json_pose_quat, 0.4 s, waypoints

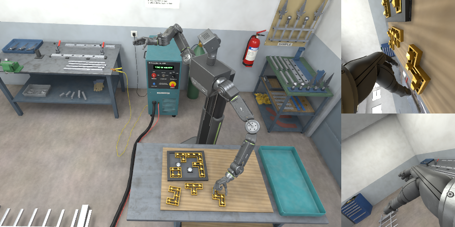R 441 -357 672, 94 24 -24, 28 -95 14, 81, tips 13 -10 103, 18 89 104, 3 90 105, -11 90 102, -24 88 86. L 400 643 67, 49 62 -61, -78 62 0, 48, tips 13 2 105, 13 -81 105, 5 -36 62, -8 -34 55, -18 -33 50. Base. Camera 1054 963 1446, -40 -57 -71, -84 54 4
{"right": {"position": [0.441, -0.357, 0.672], "rotation": [0.035, -0.771, -0.153, -0.617], "gripper": 0.081, "thumb": [0.013, -0.010, 0.103], "index": [0.018, 0.089, 0.104], "middle": [0.003, 0.090, 0.105], "ring": [-0.011, 0.090, 0.102], "little": [-0.024, 0.088, 0.086]}, "left": {"position": [0.400, 0.643, 0.067], "rotation": [0.396, -0.390, 0.810, 0.190], "gripper": 0.048, "thumb": [0.013, 0.002, 0.105], "index": [0.013, -0.081, 0.105], "middle": [0.005, -0.036, 0.062], "ring": [-0.008, -0.034, 0.055], "little": [-0.018, -0.033, 0.050]}, "base": [0.000, 0.000, 0.000]}

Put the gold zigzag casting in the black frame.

{"left": {"position": [0.400, 0.644, 0.053], "gripper": 0.046, "thumb": [0.013, 0.000, 0.105], "index": [0.013, -0.078, 0.105], "little": [-0.018, -0.033, 0.049]}}
